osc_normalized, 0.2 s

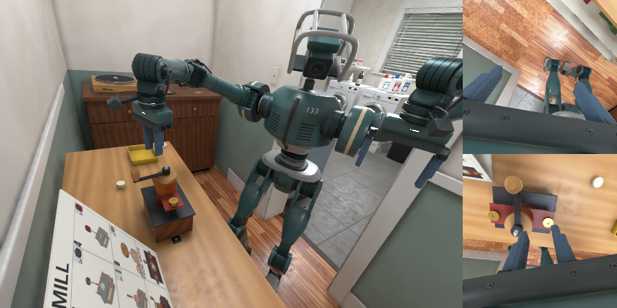R 586 -225 240, 0 -1 -100, -5 -100 1, 35. L 357 312 316, 0 0 -100, 0 -100 0, 110. Base. Camera 912 220 529, -76 -45 -47, -56 82 13

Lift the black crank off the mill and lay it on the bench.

[-0.013, 0.194, 0.027, -0.004, -0.002, -0.373, 0.37, 0.000, 0.000, 0.000, 0.000, 0.000, 0.000, -1.00, 0.000, 0.000, 0.000]
